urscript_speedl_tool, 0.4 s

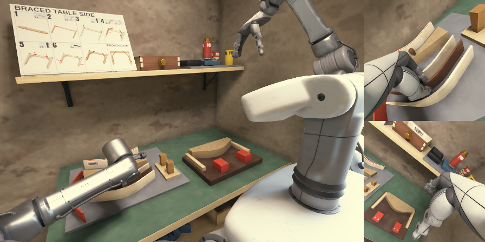R 269 -35 749, 0 100 0, -52 0 85, 104, tips 9 -10 133, 25 112 135, 7 113 135, -11 113 131. L -262 472 601, 0 100 0, 50 0 -87, 4, tips 16 -36 134, 17 -65 135, 7 -47 81, -11 -44 71. Base. Camera 525, -1 32 95, 100 3 0

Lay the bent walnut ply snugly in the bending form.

speedl(in_tool([0.000, 0.000, 0.000, 0.00, 0.00, 0.00]), a=5) # right
rq_move(0) # right
set_thumb([0.000, 0.000, 0.000]) # right
set_index([0.000, 0.000, 0.000]) # right
set_middle([0.000, 0.000, 0.000]) # right
set_ring([0.000, 0.000, 0.000]) # right
speedl(in_tool([0.000, -0.001, 0.001, 0.00, 0.00, 0.00]), a=5) # left
rq_move(255) # left
set_thumb([0.003, -0.014, -0.002]) # left
set_index([0.004, 0.009, 0.000]) # left
set_middle([0.000, 0.000, 0.000]) # left
set_ring([0.000, 0.000, 0.000]) # left
set_base([0.000, 0.000, 0.000])
